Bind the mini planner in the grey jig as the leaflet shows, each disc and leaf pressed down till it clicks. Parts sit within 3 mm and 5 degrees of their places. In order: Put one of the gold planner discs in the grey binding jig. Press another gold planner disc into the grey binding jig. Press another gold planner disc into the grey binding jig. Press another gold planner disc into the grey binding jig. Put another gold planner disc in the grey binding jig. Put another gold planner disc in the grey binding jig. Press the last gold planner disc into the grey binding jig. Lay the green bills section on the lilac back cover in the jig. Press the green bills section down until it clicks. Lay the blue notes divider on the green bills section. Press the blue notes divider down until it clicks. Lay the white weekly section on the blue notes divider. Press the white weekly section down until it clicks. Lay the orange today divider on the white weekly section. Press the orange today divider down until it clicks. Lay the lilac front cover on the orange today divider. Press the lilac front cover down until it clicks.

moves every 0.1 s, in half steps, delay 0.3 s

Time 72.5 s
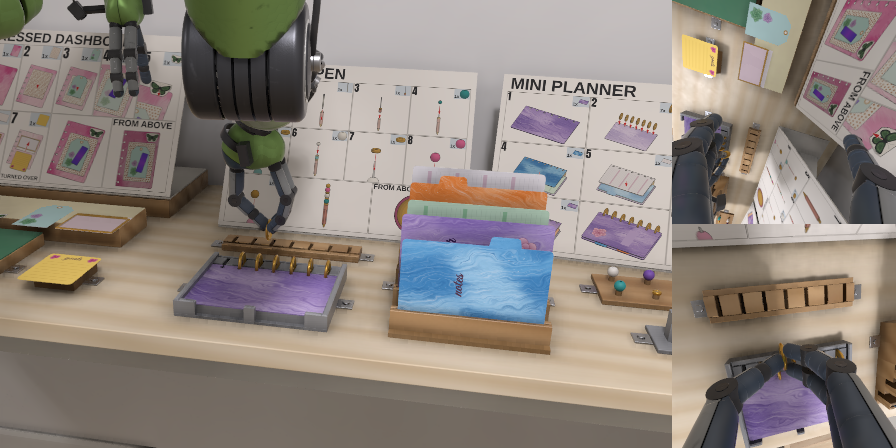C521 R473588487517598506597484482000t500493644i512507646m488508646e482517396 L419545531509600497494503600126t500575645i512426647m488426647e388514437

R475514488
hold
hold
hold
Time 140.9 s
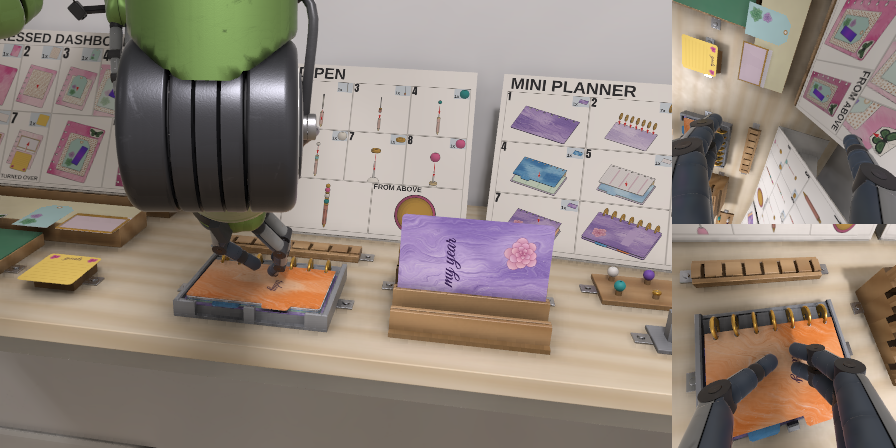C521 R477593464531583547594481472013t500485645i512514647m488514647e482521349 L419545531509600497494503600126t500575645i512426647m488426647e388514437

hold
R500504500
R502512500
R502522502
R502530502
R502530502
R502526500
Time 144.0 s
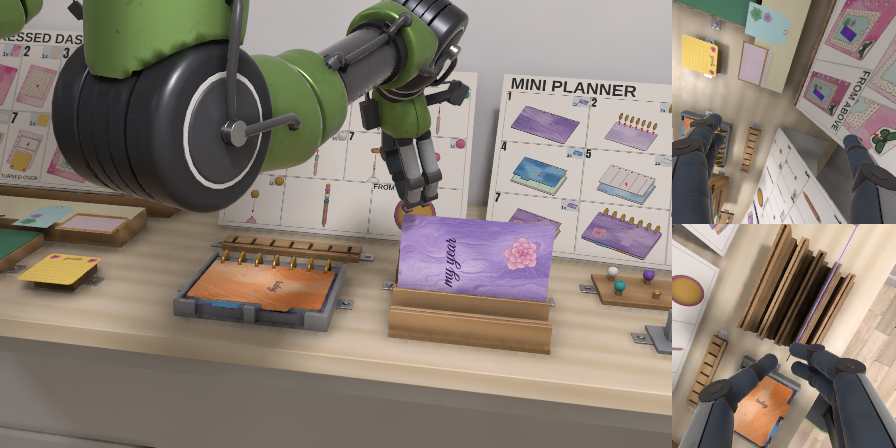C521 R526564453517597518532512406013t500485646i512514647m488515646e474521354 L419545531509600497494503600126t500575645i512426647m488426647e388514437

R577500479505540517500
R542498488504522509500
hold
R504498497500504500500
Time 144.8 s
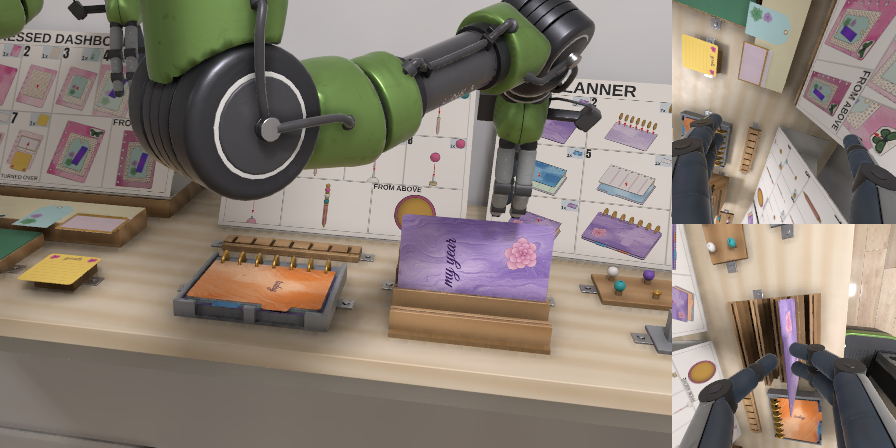C521 R552563447503598519484519403013t500485646i512514647m488515646e481522366 L419545531509600497494503600126t500575645i512426647m488426647e388514437

R500502500
R498506500
R498516502
R498524502
R498532502
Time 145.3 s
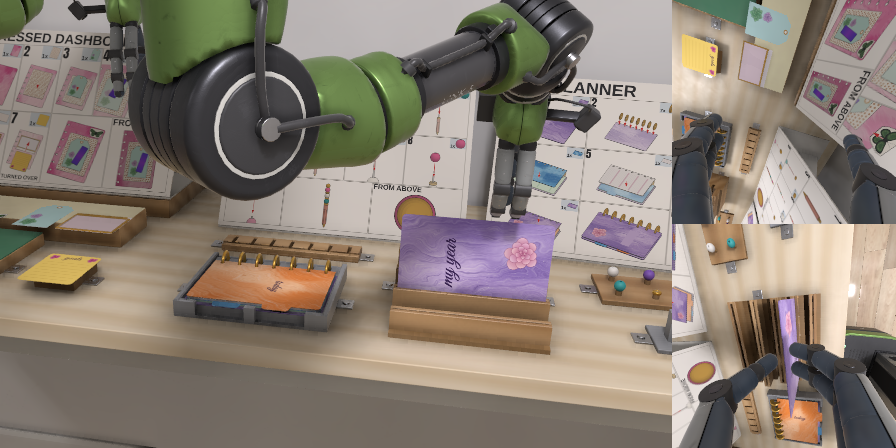C521 R552563447503598518484519403013t500485646i512514647m488515646e481522366 L419545531509600497494503600126t500575645i512426647m488426647e388514437

R498532500500500498500
R498528500
R500518498t500505500i500496500m500496500
R500510498t500506500i500495500
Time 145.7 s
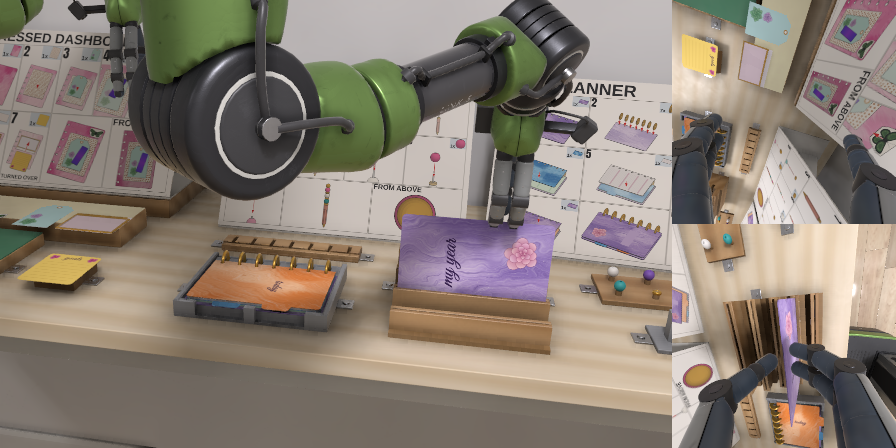C521 R552567448503598518484519403013t500485646i512514647m488515646e481522366 L419545531509600497494503600126t500575645i512426647m488426647e388514437

Rt500506500i500495500m500495500
Rt500506500i500495500m500495500
Rt500505500i500495500m500495500
Ri500495500m500495500
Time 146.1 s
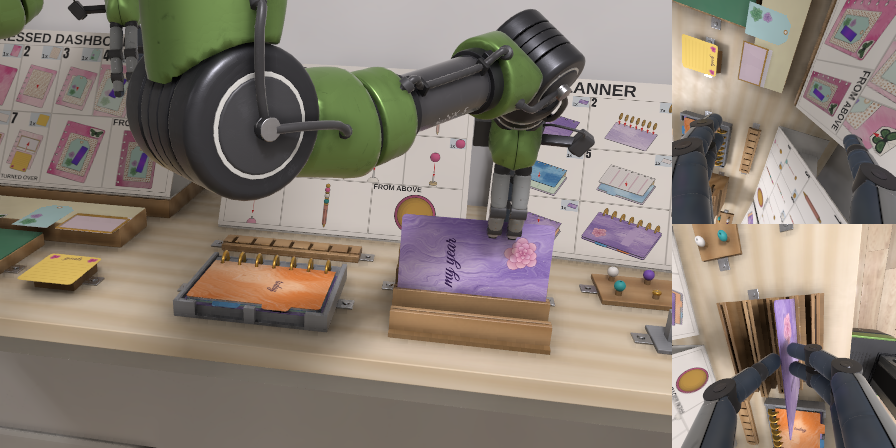C521 R552571448504598518484519403005t500489646i512511647m488512646e480522365 L419545531509600497494503600126t500575645i512426647m488426647e388514437

Rt500506497i500495498m500496498
Rt500518490i500487493m500488494
Rt500528482i500479488m500480489
Rt500529480i500477487m500478488
Ri500477487m500478488
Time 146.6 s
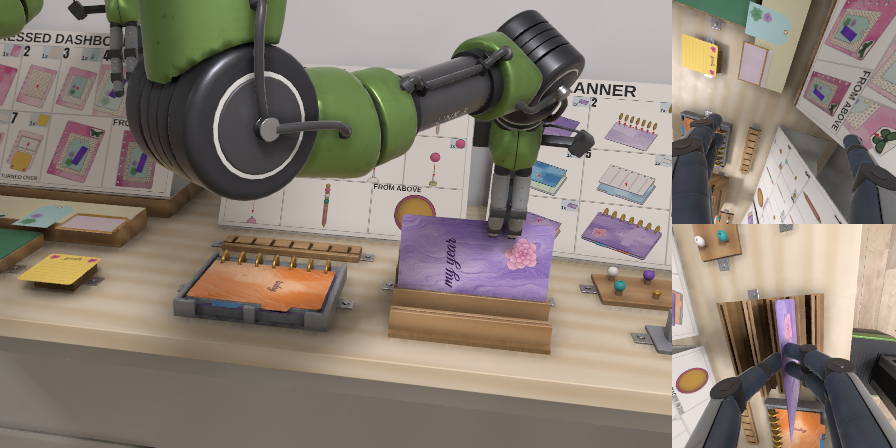C521 R552571448504598518484519403000t500492646i512508647m488508647e480522365 L419545531509600497494503600126t500575645i512426647m488426647e388514437

hold
R498496500
R498488500500500500500
R498476500496500501500
R500452498482500503500
R495432497468498504500
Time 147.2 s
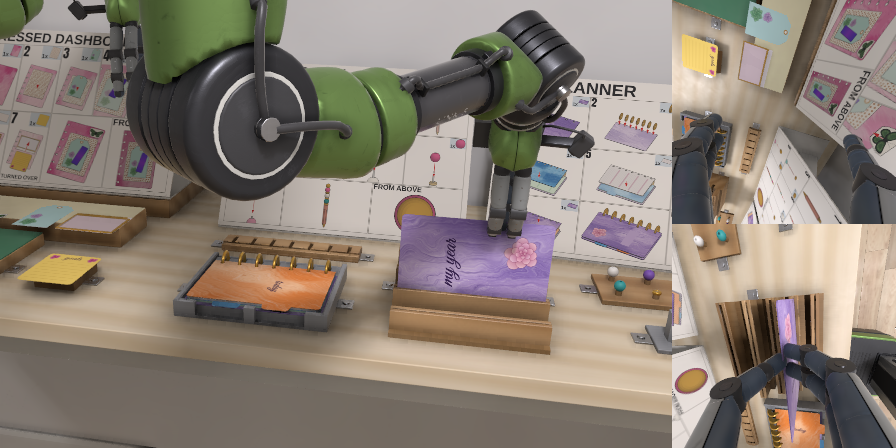C521 R552571448504598518484518403000t500495645i512507646m488507646e480522365 L419545531509600497494503600126t500575645i512426647m488426647e388514437

R483420497457492500500
R463420497454482492500
R432440497457466480500t500526483m500477488
R406462495463450468500
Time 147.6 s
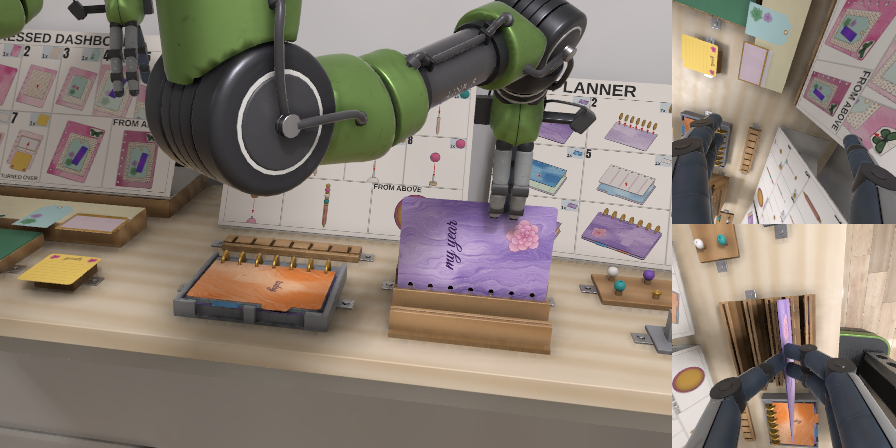C521 R551563448502600507484508402000t500495644i512507646m488507646e483522368 L419545531509600497494503600126t500575645i512426647m488426647e388514437

R383488494467436457500
R373504494471426453500
R370514492472420450500
R375520493475418452500
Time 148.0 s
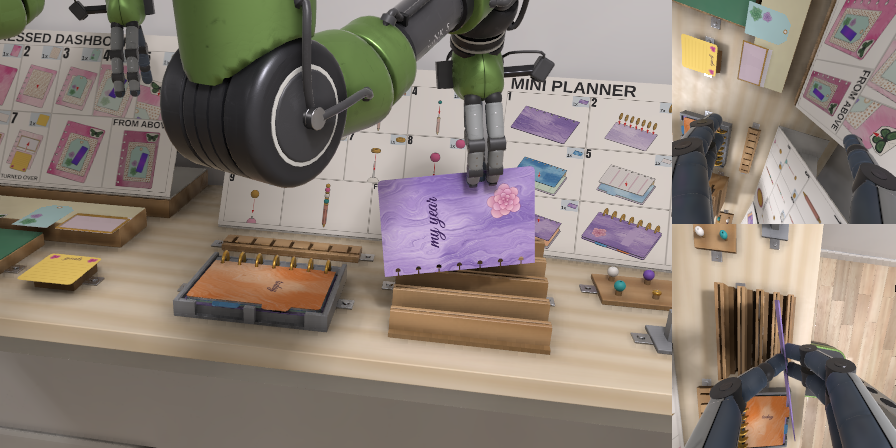C521 R541554447515598486503485401000t500495644i512507646m488507646e485522371 L419545532508600497494503600126t500575645i512426647m488426647e388514437

R378524492479420453500
R382526492481420453500
R384526491483420452500
R386528491483418452500
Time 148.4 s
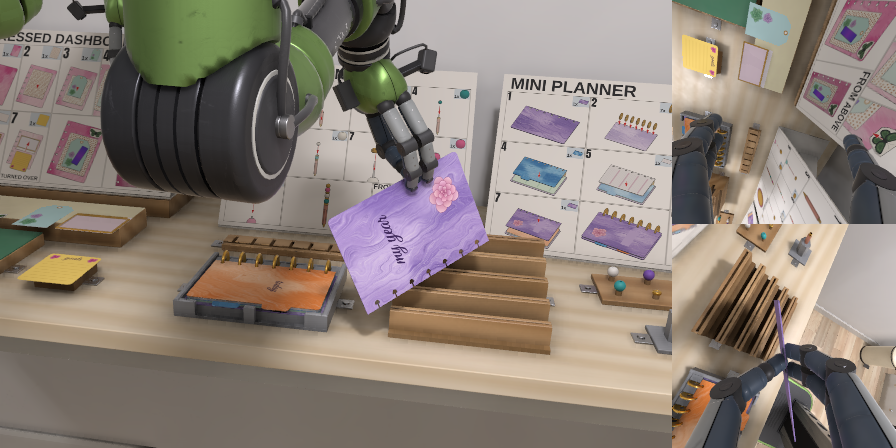C521 R521556446549586485538464415000t500495644i512507646m488507646e479522360 L419545531509600497494503600126t500575645i512426647m488426647e388514437

R388532489485416452500
R390536488487414452500
R390540488487414454500
R392544490489414453500t500526484i500476487m500476487
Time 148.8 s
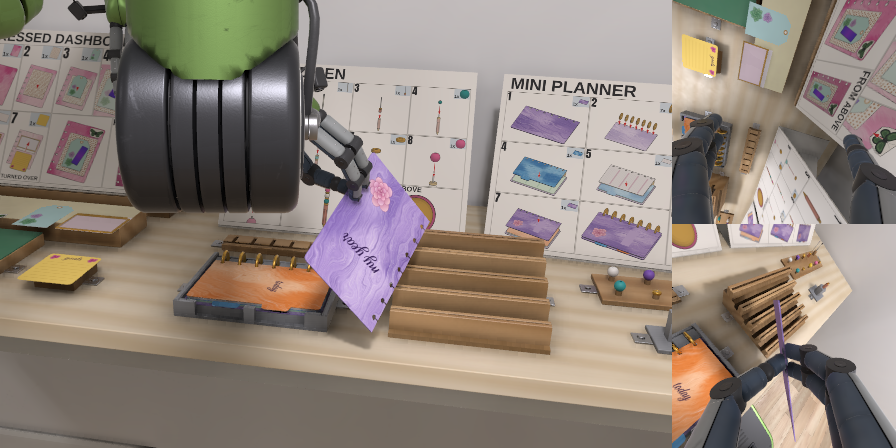C521 R503560446573568505558443442000t500495644i512507646m488507646e482521348 L419545531509600497494503600126t500575645i512426647m488426647e388514437

R398546489491414453500
R402544490493416454500
R410544488494418456500
R420542489494422458500
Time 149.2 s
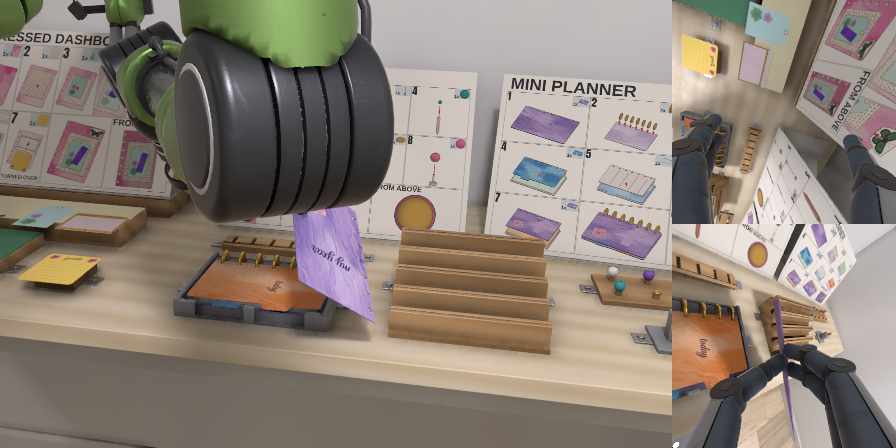C521 R485566445578548539559423476000t500495644i512507646m488507646e492519344 L419545531509600497494503600126t500575645i512426647m488426647e388513437

R439544491496422460500
R460544491498420458500
R482548493498416458500
R495548493500418457500
